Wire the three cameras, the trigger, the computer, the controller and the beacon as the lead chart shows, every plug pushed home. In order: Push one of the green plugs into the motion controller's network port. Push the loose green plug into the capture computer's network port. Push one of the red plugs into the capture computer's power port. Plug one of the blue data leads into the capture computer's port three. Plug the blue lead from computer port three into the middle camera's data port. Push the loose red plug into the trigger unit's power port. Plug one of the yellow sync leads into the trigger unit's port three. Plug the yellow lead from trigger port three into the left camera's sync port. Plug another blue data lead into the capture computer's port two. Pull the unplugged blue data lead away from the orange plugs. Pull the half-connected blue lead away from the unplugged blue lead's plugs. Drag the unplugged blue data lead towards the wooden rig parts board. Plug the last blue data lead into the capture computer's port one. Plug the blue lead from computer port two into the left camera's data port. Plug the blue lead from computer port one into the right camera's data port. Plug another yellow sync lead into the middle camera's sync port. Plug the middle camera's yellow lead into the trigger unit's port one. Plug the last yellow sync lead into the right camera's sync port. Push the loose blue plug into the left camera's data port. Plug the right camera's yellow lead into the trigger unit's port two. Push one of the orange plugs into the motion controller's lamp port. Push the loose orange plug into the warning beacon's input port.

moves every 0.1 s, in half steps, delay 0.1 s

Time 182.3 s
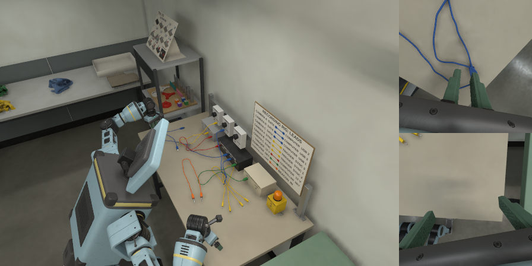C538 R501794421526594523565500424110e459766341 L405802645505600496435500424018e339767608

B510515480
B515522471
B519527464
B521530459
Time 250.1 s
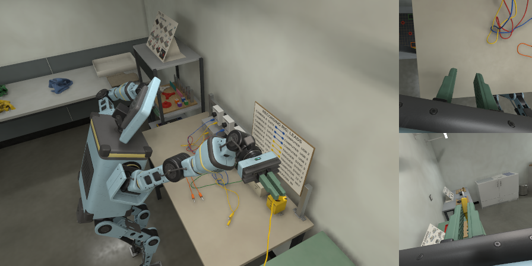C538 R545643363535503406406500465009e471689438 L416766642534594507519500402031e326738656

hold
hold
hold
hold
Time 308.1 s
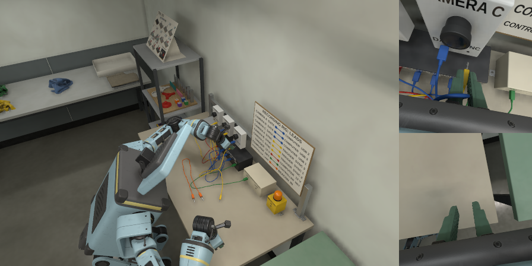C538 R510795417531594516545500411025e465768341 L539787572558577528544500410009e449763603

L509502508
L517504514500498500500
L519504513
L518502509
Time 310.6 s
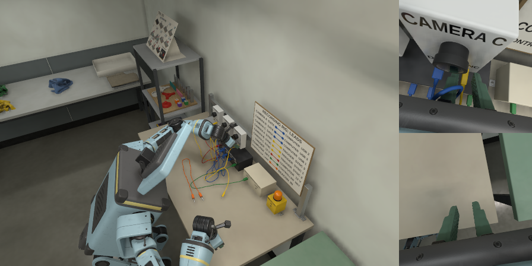C538 R510795417531594516545500411025e465768341 L547787576558576529545500411025e452764601

L496496498
L488486495
L477474488
L467466483e490480506
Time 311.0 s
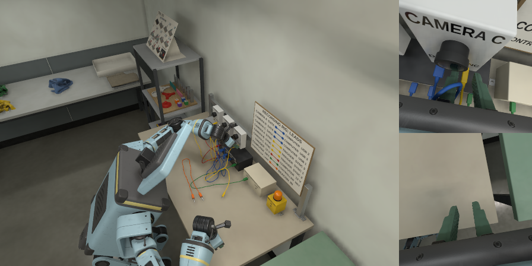C538 R510795417531594516545500411025e465768341 L545785576558576529545500411025e451763602

L469466485e491480505
L477478488e491484505
L489488493e497490503
Re500500500 Le499494498
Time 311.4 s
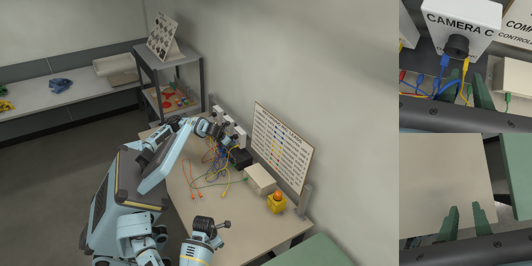C538 R510795417531594516545500411025e465768341 L539779573558576529545500411025e449760603

hold
L500498500
hold
hold
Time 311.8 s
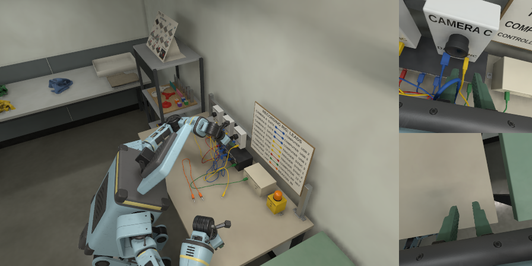C538 R510795417531594516545500411025e465767341 L539779573558576529545500411025e449759603

L500500500
hold
hold
hold
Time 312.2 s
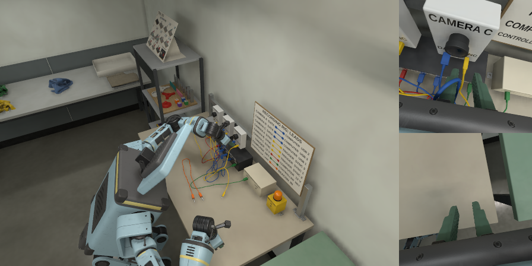C538 R510795417531594516545500411025e465767341 L539779573558576529545500411025e449759603

hold
L484494493
L466486484500500497500
L452480478503500495500
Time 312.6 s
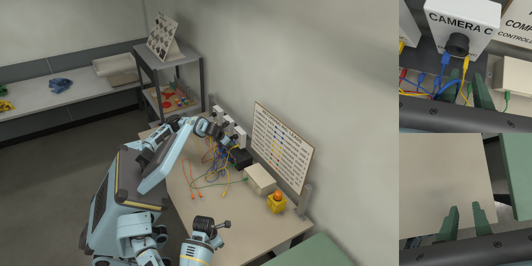C538 R510795417531594516545500411025e465767341 L537778572558576529545500411025e448759604

L448478476505502493500
L447478474503502495500
L444478477502500493500
L437476491502502493500
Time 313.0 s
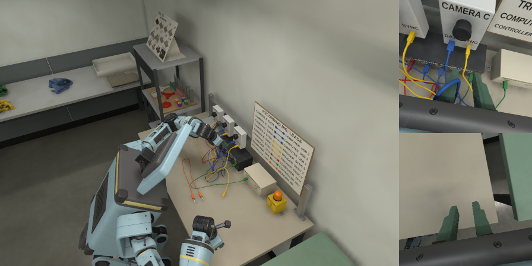C538 R510795417531594516545500411025e465767341 L525774567562572531544500410025e443758606

L430474507503504495500
L426472521503506495500e433492533
L424472531503508495500e419492535
L423472533502508493500
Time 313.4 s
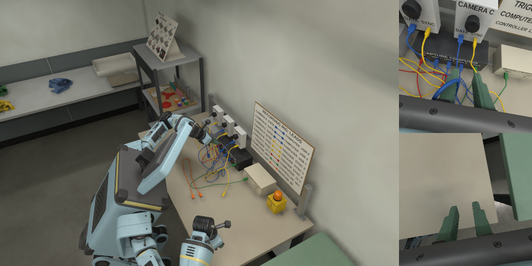C538 R510795417531594516545500411025e465768341 L510769569567568530541500409025e430757613

L425474535502506493500
L431484543502502496500
L436492552502496499500
L443500559502492499500
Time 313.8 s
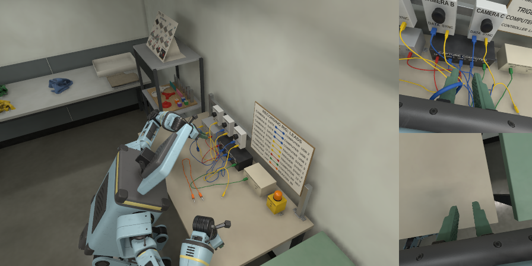C538 R510795417531594516545500411025e465768341 L495764577571564529538500408025e411759619

L448506562502488499500
L451510565500486500500
L451510565500486500500
L449510564502486499500
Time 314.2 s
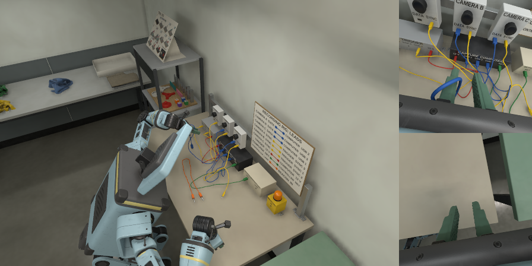C538 R510795417531594516545500411025e465768341 L483765591569563535546500411025e393763620

L449510564502486499500
L449508564502486499500
L449508564502488499500
L448510565500488500500e427520478
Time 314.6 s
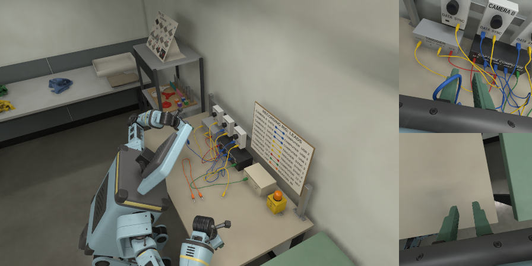C538 R510795417531594516545500411025e465768341 L474767603566562542554500416025e380766618

L448510565500486500500
L449510564502486499500
L452510561502486499500
L460506549500490500500
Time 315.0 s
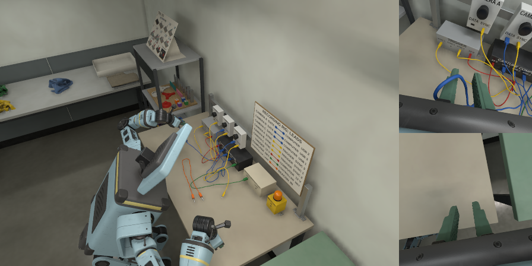C538 R510795417531594516545500411025e465768341 L463769617562562548561500421025e364770613

L473504533500494500500
L487502516
Le500506500
L500500500500498500500
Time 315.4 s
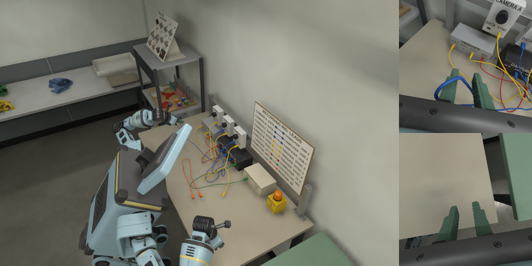C538 R510795417531594516545500411025e465768341 L457770625560561551565500424025e357772609

L500500500
hold
hold
hold
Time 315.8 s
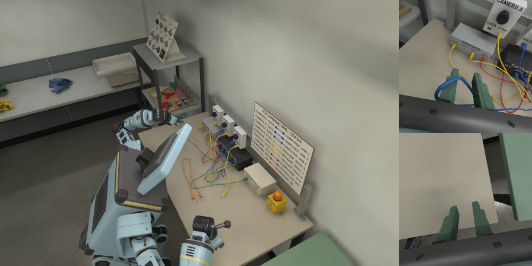C538 R510795417531594516545500411025e465768341 L457770625560561552566500425025e358772609

L488518505498504504515
L474536509494508508500
L459552514492512512500
L453562516490514513500e446518462
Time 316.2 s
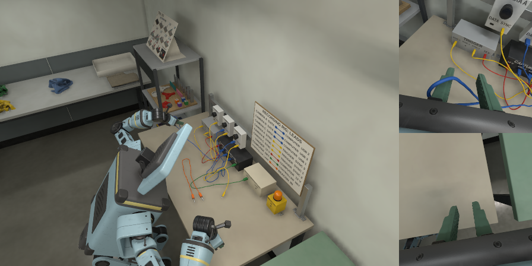C538 R510795417531594516545500411025e465768341 L454776626559565548563500422040e351773605

L452568517490514513500e448520460
L452566514489516515500e456518461
L457564511489518518500e467510470
L462558508490522519500e480504480
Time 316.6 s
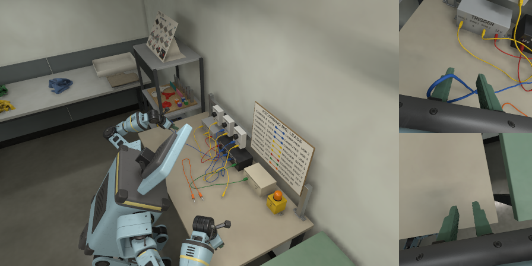C538 R510795417531594516545500411025e465768341 L444790629556574536553500415040e342777597

L471552503491526521500e491496492
L480546498493530522500e498494501
L483544496494530524500e506492508
L483542496494530524500e509494511
